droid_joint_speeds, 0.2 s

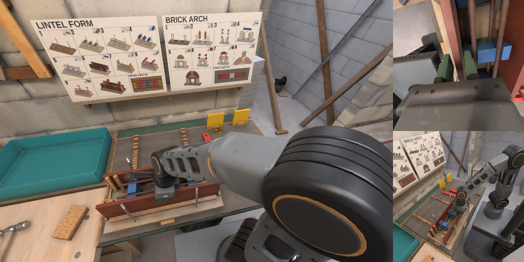R joints -37 -4 137 18 40 114, 285 217 138, 0 24 -97, 100 1 0, 26. Torso joints 525. Base. Head -12 44. Camera 20 150 677, 70 -15 -69, -21 -98 0

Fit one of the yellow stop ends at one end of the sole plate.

[0.02, -0.19, -0.10, -0.09, 0.28, 0.10, 0.73, 0.000, 0.000, 0.000, 0.00, 0.00, 0.00]
